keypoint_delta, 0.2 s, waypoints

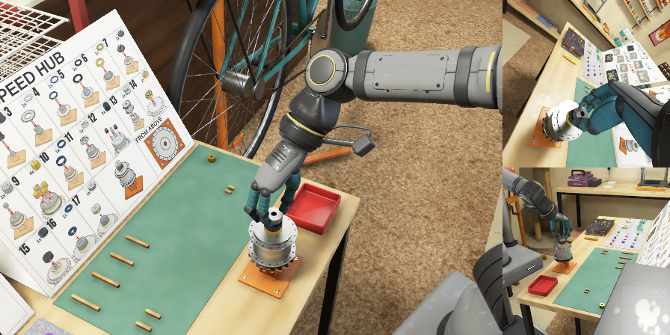R 38 586 538, 1 100 0, -81 1 -59, 18, tips 13 24 104, 20 55 106, 5 55 105. Camera 722, 0 68 74, 100 -1 0

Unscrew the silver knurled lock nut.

R500499499473501500523500501t502520492i498487496m500492497
